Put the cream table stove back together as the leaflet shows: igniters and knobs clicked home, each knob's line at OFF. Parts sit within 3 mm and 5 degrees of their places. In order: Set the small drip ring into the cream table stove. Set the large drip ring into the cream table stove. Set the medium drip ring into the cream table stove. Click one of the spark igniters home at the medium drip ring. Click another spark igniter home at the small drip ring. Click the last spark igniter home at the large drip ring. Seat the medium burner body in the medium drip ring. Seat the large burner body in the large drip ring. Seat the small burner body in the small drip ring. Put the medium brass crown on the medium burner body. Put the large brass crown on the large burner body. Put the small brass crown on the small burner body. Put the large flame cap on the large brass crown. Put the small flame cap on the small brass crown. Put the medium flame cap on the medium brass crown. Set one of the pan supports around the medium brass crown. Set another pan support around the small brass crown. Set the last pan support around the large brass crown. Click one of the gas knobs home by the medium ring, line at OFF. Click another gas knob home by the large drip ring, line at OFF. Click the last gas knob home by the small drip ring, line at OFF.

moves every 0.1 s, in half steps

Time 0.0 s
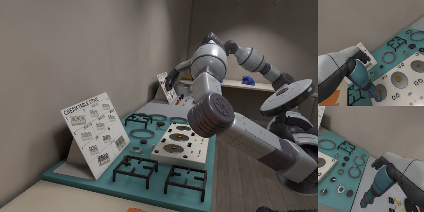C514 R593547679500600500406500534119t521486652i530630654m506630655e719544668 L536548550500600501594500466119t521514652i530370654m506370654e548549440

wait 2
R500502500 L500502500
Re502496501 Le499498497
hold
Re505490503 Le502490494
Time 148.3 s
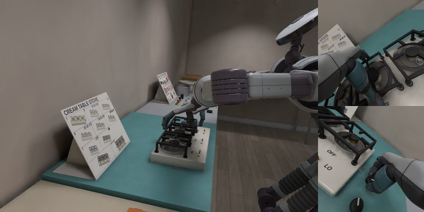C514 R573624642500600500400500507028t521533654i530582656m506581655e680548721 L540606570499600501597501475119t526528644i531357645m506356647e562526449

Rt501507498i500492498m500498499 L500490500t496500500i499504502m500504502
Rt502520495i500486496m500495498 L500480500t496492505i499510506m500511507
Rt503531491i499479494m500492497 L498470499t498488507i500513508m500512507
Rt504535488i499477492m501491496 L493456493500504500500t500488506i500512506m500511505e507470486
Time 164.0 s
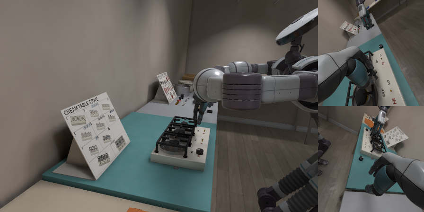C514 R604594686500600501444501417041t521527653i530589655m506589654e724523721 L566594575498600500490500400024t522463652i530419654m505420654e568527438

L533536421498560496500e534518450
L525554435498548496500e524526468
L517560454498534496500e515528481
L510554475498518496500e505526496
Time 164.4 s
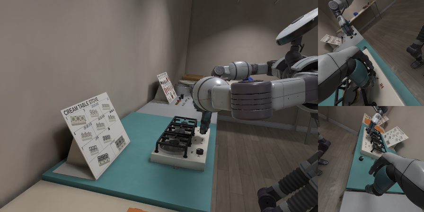C514 R604594686500600501444501417041t521527653i530589655m506589654e724523721 L571604563500600500461500408024t522463652i530419654m505420654e574531430

L502534489499508497500e502514501
L501518498498502499500
hold
hold
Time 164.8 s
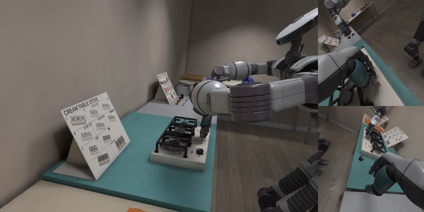C514 R604594686500600501444501417041t521527653i530589655m506589654e724522721 L571607562500600499459499409024t522463652i530419654m505420654e574533430

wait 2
L499502497
L499502497501502498500
L499504494
L499504494501502498500
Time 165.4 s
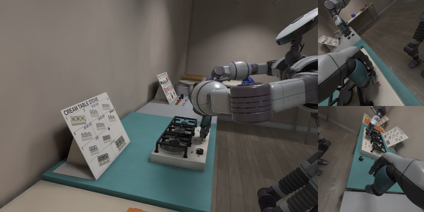C514 R604594686500600501444501417041t521527653i530589655m506589654e724522721 L571608562501600500459500409024t522463652i530419654m505420654e574534430

L501508496
L501510498500502500500
L500512500
L500510500
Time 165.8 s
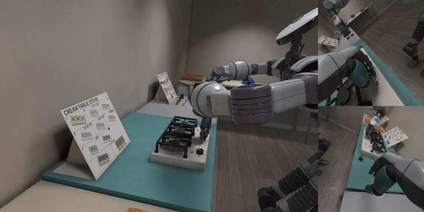C514 R604594686500600501444501417041t521527653i530589655m506589654e724522721 L571610561501600500458500409024t522463652i530419654m505420654e575535430

L500510500
L500512500
L500512500
L500512500
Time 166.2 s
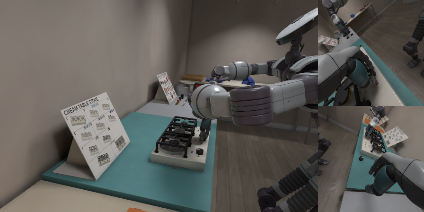C514 R604594686500600501444501417041t521527653i530589655m506589654e724522721 L571612561501600500457500409024t522463652i530419654m505419654e574536430

L500512500
L501512498
L501512498
L501514498
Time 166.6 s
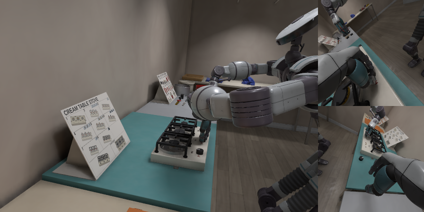C514 R604594686500600501444501417041t521527653i530589655m506589654e724522721 L571613561501600500458501409024t522463652i530419654m505420654e575537430

L500518500
L500522500498500499500
L501524498
L497500501500500500500
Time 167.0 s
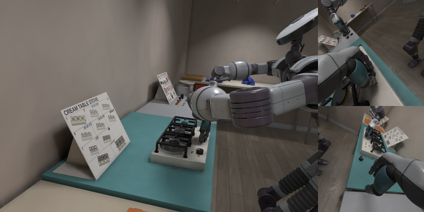C514 R604594686500600501444501417041t521527653i530589655m506589654e724522721 L571614561501600500458501409023t522464652i530419654m505420653e574537430

L500500500
L500504500
hold
hold
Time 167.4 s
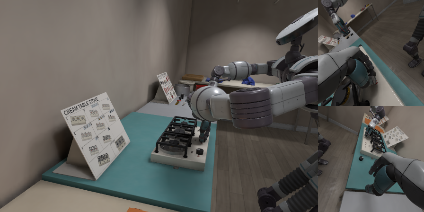C514 R604594686500600501444501417041t521527653i530589655m506589654e724523721 L571614561501600501458501409024t522464652i530419654m505420654e575538430

hold
L501502498498500499500
L501498498
L501494498
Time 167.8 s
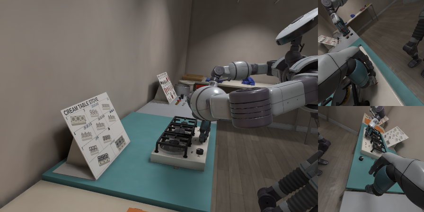C514 R604594687500600501444501417041t521527653i530589655m506589654e724523721 L571613561501600500458501409024t522464652i530419654m505420654e575537430

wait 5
L501498498t501485496i499510497m501505498
L501500498t499500500i500501500m500501500
Lt500501500i500499500m500499500
hold
Lt501500500i500499500m500499500
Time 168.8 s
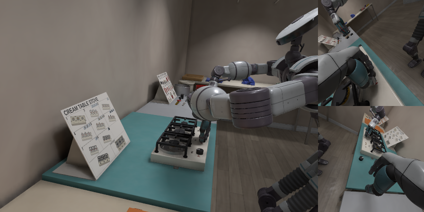C514 R604594686500600501444501417041t521527653i530589655m506589654e724522721 L571613561501600500458501409028t521466653i530416655m505418654e575538430

Lt500501500m500499500
L500496500t500505500i500496500m500495500
L500490500t500507500i500493500m501493500
L500478500m501493500
L502470501t500501500i500499500m501498500
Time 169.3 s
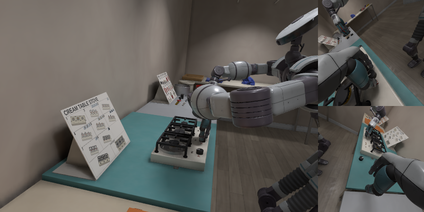C514 R604594686500600501444501417041t521527653i530589655m506589654e724523721 L571611561501600500458500409042t521472653i530410655m506411654e575537430

L504462512500496500500t500503500i500498500m500498500
L509460530500492500500i500499500e485476514
L515472559500484500500
L524490585500476500500
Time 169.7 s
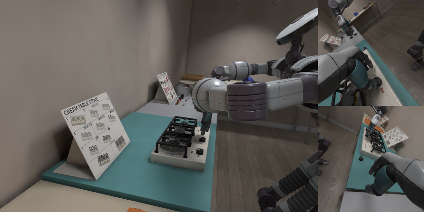C514 R604594686500600501444501417041t521527653i530589655m506589654e724522721 L574604569501600500465500406045t521475653i530409655m506409654e572533433

L532502609500468500500
L534502620499464502500e441498600
L537502627499462502500e440502612
L538500628502462501500e447514624
